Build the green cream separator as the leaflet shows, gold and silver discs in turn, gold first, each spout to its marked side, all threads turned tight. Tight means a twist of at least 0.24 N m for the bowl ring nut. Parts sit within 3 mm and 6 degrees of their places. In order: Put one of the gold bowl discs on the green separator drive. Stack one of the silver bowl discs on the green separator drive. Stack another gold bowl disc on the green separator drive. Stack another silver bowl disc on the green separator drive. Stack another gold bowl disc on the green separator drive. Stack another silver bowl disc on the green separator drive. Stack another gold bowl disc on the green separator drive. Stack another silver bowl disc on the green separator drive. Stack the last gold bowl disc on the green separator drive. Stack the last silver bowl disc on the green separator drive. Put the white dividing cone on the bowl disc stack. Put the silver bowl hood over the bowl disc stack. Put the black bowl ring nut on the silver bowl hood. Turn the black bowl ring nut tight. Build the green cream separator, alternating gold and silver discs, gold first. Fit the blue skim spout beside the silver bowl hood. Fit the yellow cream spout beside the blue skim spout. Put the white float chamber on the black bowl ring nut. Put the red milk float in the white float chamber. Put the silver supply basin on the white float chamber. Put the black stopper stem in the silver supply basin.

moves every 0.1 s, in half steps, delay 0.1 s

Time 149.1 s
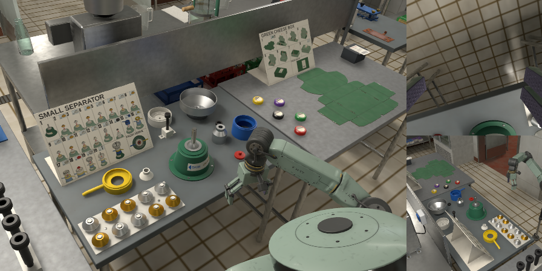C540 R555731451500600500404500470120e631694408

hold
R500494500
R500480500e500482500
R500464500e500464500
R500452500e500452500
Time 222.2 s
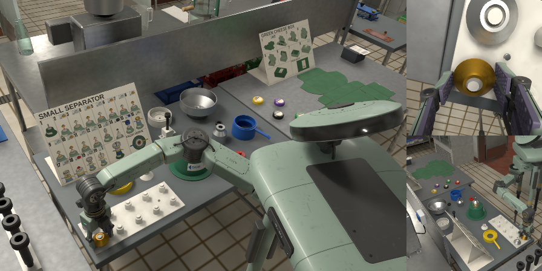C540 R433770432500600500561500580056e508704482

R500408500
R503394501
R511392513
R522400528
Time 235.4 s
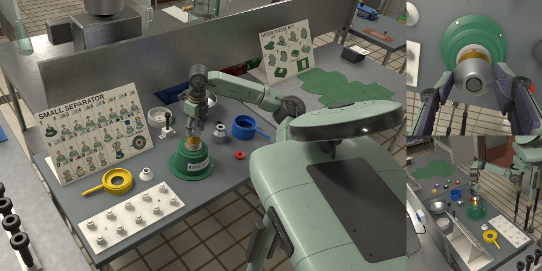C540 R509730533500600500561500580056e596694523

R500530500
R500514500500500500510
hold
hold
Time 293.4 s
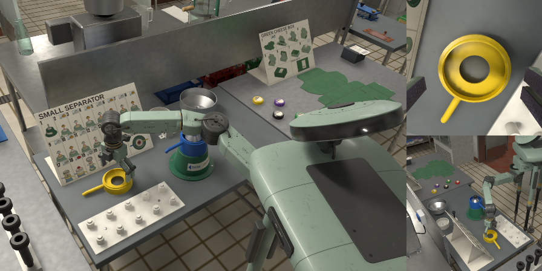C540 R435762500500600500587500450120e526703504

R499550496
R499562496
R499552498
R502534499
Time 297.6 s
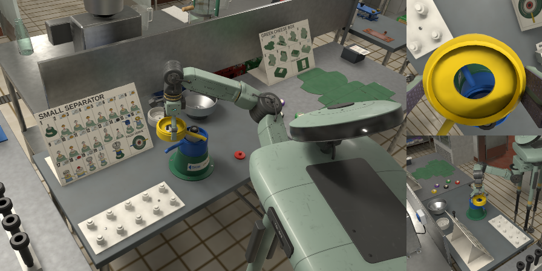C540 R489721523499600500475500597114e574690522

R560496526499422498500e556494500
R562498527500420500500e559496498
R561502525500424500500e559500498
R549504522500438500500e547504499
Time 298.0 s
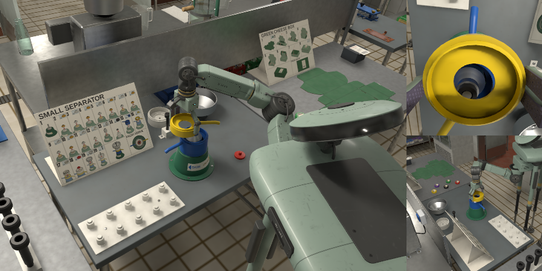C540 R501720529500600500427500569114e586690523

R536504516499454498500
R521502509499474498500
hold
R500500500502498499500
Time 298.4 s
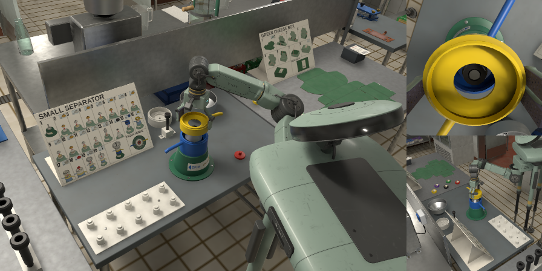C540 R509721532500600499408500540114e593691523

hold
hold
R498502501
R499510503500502500500
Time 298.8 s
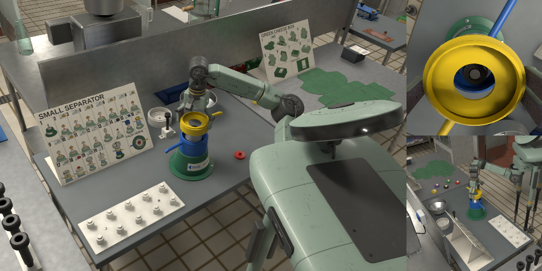C540 R509721532500600500408500539114e593691523

R499526503e510498498
R500540500e517494495
R502546499e518500497
R500544500e513510501
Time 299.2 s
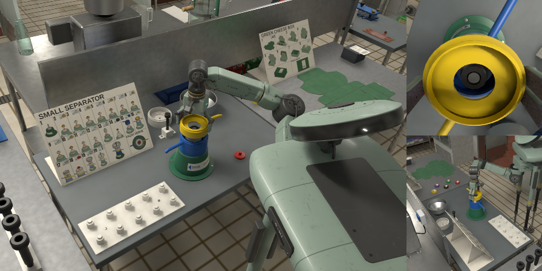C540 R509725533501600500408501540114e595691522

R500532500
R500514500
hold
R500500500
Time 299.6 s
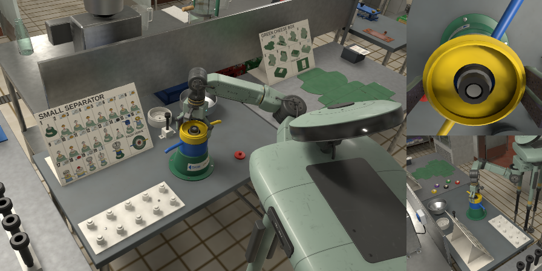C540 R509732533501600500408500540114e596692523

hold
hold
R500500500500500500510
hold
hold
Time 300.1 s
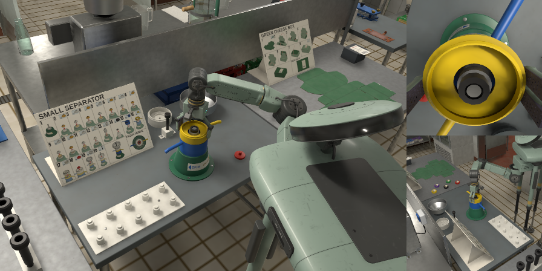C540 R509732533500600500408500540116e596692523

hold
R500496500
R500482500
R500466500
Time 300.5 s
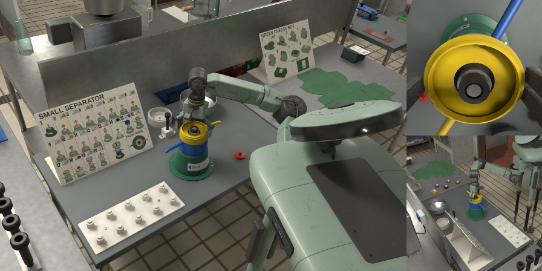C540 R509732533500600500408500540120e596692523

R500458500
R500462500
R499476498
R500492500
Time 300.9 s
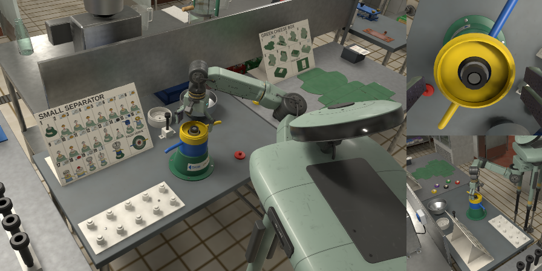C540 R509724533500600500408500540120e595689522

hold
hold
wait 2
B508502500
B522504500
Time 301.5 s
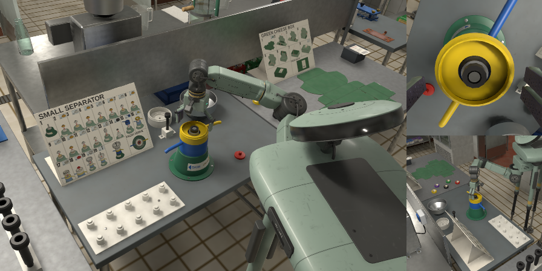C540 R509724533500600500408500540120e595688521

B539506499
R498506505498500501500 B551507499
B558508499
B558508499
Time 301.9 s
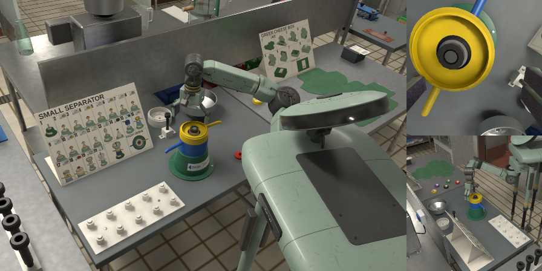C540 R504724545500600500408500540120e590688534

B554508499
B542506499
B528504500
hold
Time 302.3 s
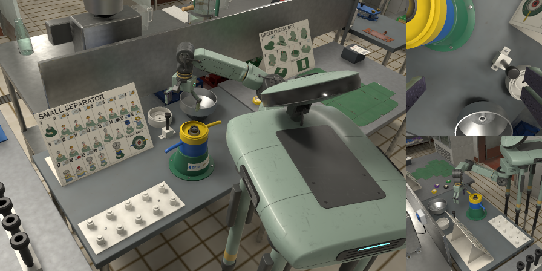C540 R496724566500600499408500540120e582689554

hold
hold
hold
hold
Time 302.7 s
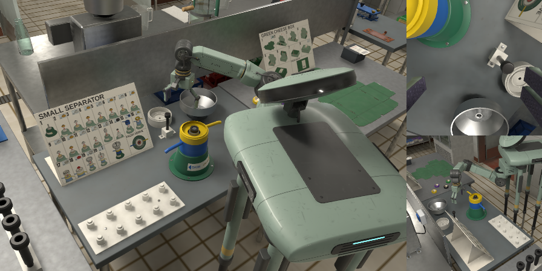C540 R495723568500600500408500540120e580688557

hold
hold
hold
R497504503
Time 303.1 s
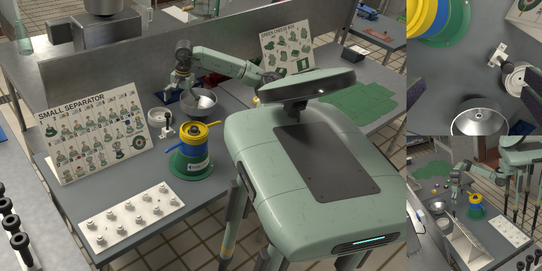C540 R495724568500600500408500540120e581688557

R489516517500504500500
R477532535500506500500
R463550553500510500500
R453564568500512500500
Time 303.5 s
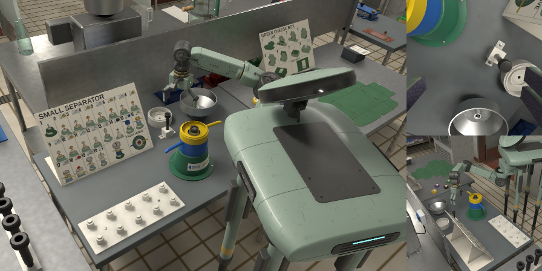C540 R492727571500600500409500542120e578690557

R449570573500512500500
R450570575502512499500
R450568575503514501500
R449568573503514501500
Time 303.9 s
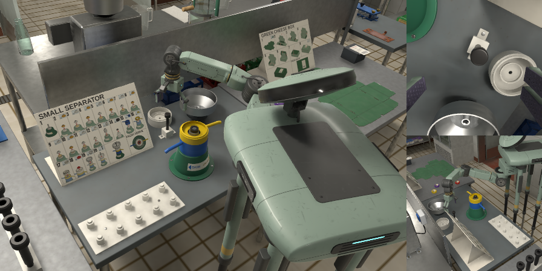C540 R483740586501600499413501550120e567697560

R449568573503514501500
R450568571503512501500
R461554558503510501500
R471540546503508501500
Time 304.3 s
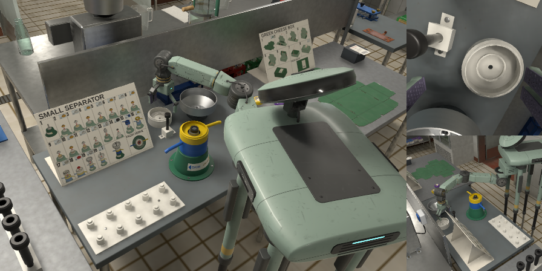C540 R472754600501600499418501558120e552704560

R484522525
hold
hold
hold
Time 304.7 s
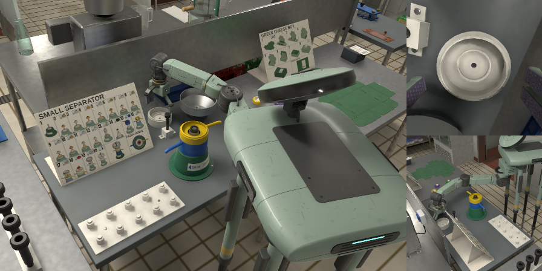C540 R468759606501600499420501561120e544708559

R497526499501500502500
R497550499
R499562498
R500552500
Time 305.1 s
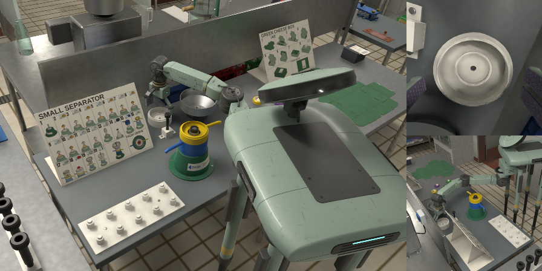C540 R468764606500600500420500561120e546710560

R500532500
R501514502
R500504500
hold
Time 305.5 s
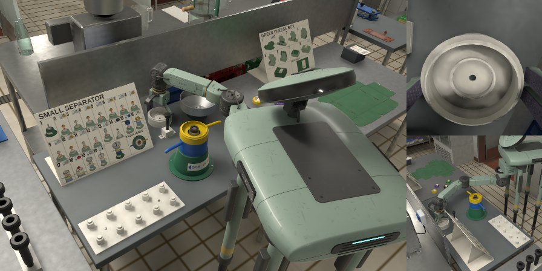C540 R468771606500600500420500561120e546714560

R500500500500500500488
hold
hold
hold
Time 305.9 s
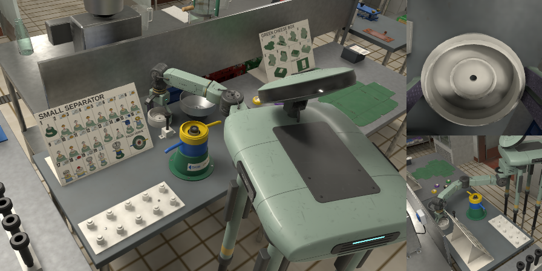C540 R468772606500600500420500561115e546714560

hold
R500500500500500500493
R500500500500500500504
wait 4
R500474500
R500444500
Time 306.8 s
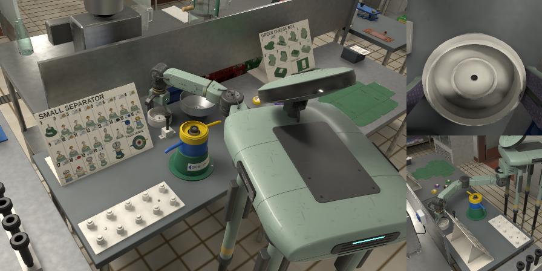C540 R468771606500600500420500561114e546714560

R501408497
R503394492
R507386484
R514388475
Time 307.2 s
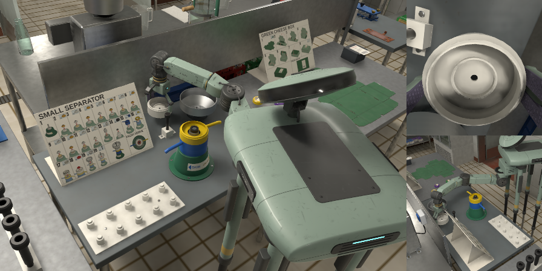C540 R469753605500600500420499561114e546706559

R521396462
R529404448
R535420435
R543430423
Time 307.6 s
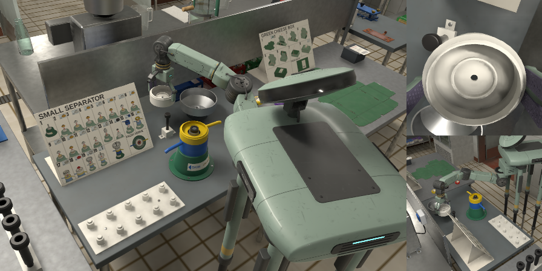C540 R473732596499600501421499561114e551695557

R548448413
R551458405
R554472402
R554480402
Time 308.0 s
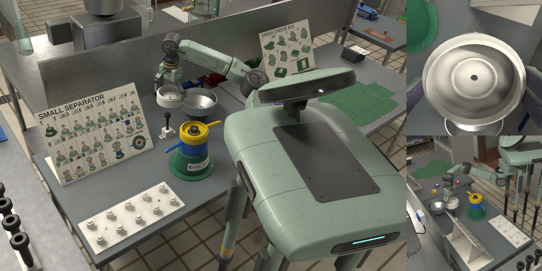C540 R483722579499600501420499561114e566687557

R555486399
R554488397
R554490397
R553492400
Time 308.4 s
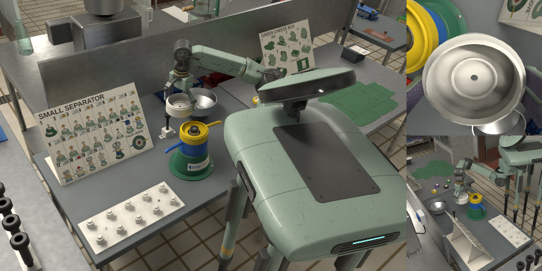C540 R495719559499600501420498561114e580684555

R554494397
R552496402
R545500418
R534502439
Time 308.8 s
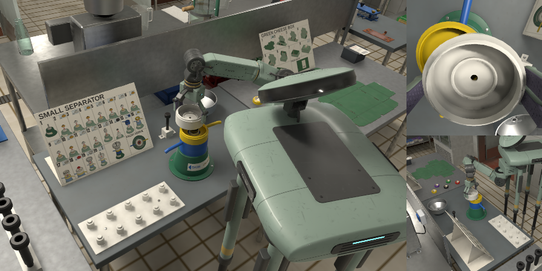C540 R506718539499600501420499561114e591681551

R517502466
R506502487
hold
hold
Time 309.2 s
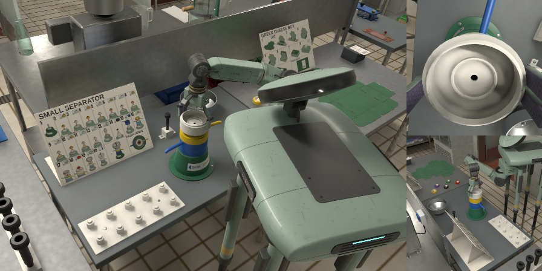C540 R509718533500600500420500561114e595681550

R500514500
R500526500
R501524502
R500512500
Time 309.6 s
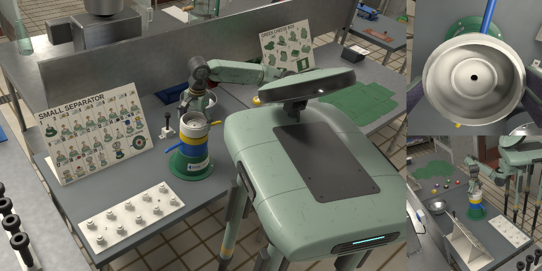C540 R509721533500600500420500561114e595682551

R500502500
hold
hold
R500500500500500500510
hold
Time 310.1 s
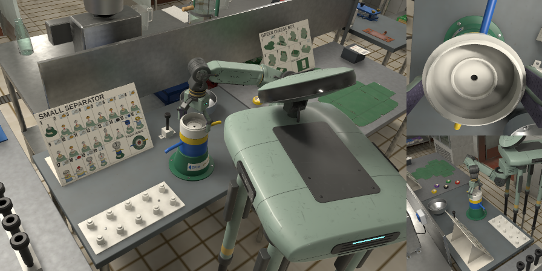C540 R509722533500600500420500561114e595683551

hold
hold
R500486500
R500460500
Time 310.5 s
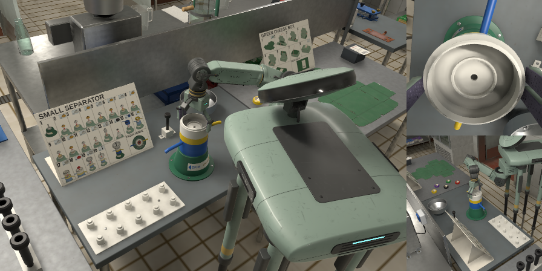C540 R509722533500600500420500561120e595683551

R504434500
R514416503
R531416509
R551438515
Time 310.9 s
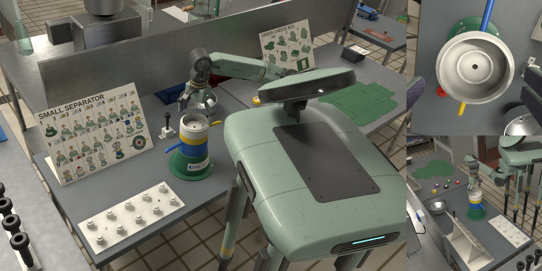C540 R510710533500600500421500561120e595679549

R571466522500500500460
R590492527499500498460
R602512529499500498460e593530468
R603528528499500498460e605524450
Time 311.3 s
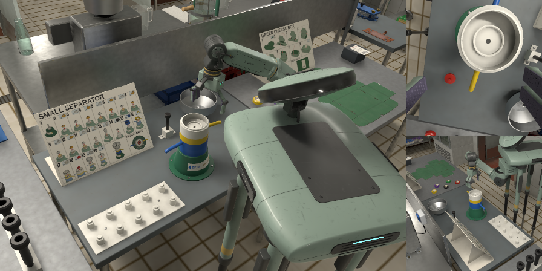C540 R524702537499600500420499561116e605681546

R601542527499500498460e608518434
R594554526500500500460e600518427
R585564525502500499460e589522426
R578576523501500497460e578518425
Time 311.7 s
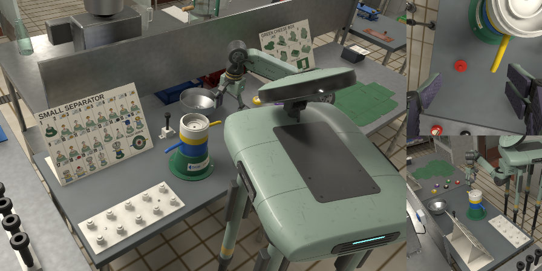C540 R544710543499600500420499560082e626685534

R566584519499500498460e563532441
R554594518500500500467e554534447
R541598512e541532456
R531604507e533536468
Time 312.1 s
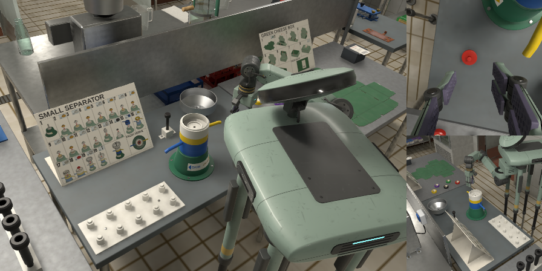C540 R558727548499600500420500560045e641692521

R521606505e525544482
R512610504e519554495
R505596502e514546499
R502578499e507536502
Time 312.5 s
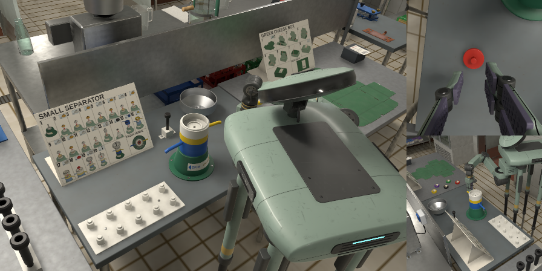C540 R563749549500600500420500560030e646700517

R502548499e503522501
R500520500
hold
hold
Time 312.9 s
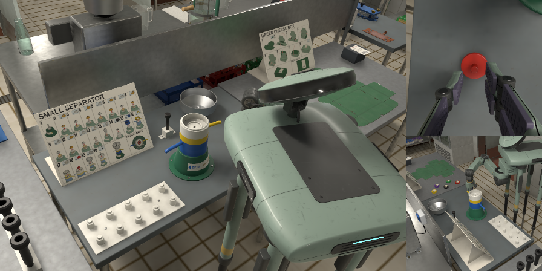C540 R563760549500600500420500560030e648706517

R500500500
R501512502
R499532503
R500544504499500498500
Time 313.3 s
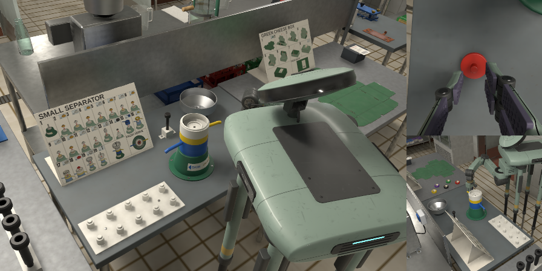C540 R563761549500600500420499560030e648706517

R501544502
R500532500
R500520500
hold
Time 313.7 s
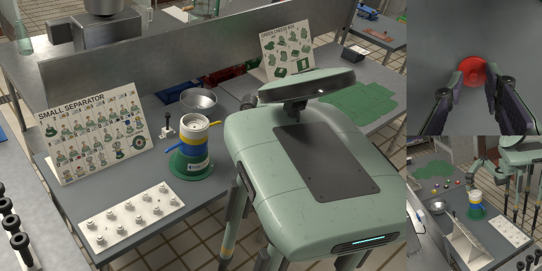C540 R563769550500600500420501560030e648710518

R500502500
hold
R500500500500500500477
R500500500
hold
